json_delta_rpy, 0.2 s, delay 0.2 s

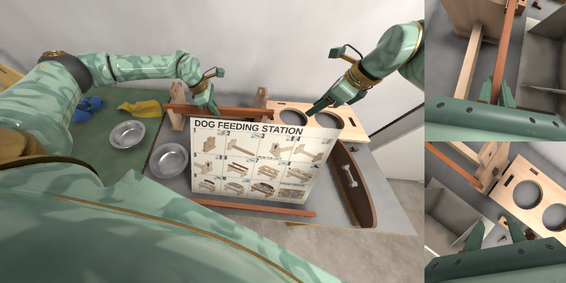R 576 -126 241, 9 25 -97, 94 -35 0, 48. L 512 192 147, 16 -48 -86, -94 -34 1, 16. Base. Camera 124 30 573, 48 23 -84, 43 -90 0

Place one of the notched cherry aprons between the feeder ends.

{"left": {"position": {"x": 0.3, "y": -0.8, "z": -0.9}, "rotation": {"roll": 0.4, "pitch": 0.2, "yaw": 0.5}, "grip": 0.00}}
